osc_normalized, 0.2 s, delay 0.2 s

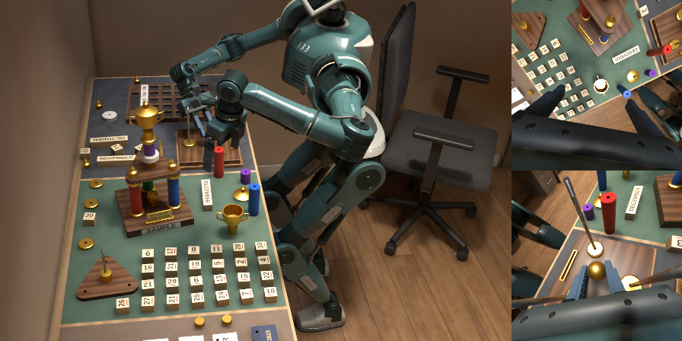R 396 -3 74, -35 61 -71, 87 49 -1, 29. L 393 407 276, 11 -9 -99, -65 -76 0, 110. Base. Camera 525 1690 1202, -14 -79 -60, -99 14 4

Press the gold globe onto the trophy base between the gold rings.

[0.002, -0.001, -0.027, 0.000, 0.000, 0.000, 1.00, 0.000, 0.000, 0.000, 0.000, 0.000, 0.000, -1.00, 0.000, 0.000, 0.000]
